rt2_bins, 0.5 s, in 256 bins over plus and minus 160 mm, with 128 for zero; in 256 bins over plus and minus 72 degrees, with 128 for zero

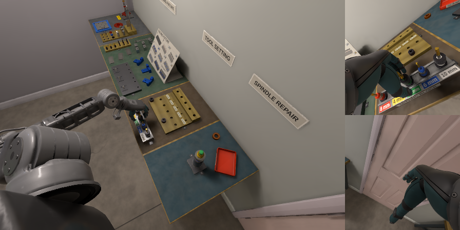R 344 -401 484, 0 0 -100, 100 0 0, 96, tips 15 -12 123, 21 106 124, 4 106 125, -13 107 122. L 249 565 65, 1 1 -100, -100 -1 -1, 45, tips 17 -11 125, 24 -70 126, 6 -71 126, -10 -40 66. Base. Head 63 56. Camera 192 63 781, 25 50 -83, 89 -45 0

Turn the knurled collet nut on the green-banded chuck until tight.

0 128 128 128 128 128 128 0 128 128 128 128 128 128 128 128 128 128 128 128 122 126 127 127 129 184 171 125 117 128 128 128 128 128 128 127 128 128 128 128 128 128 128 128
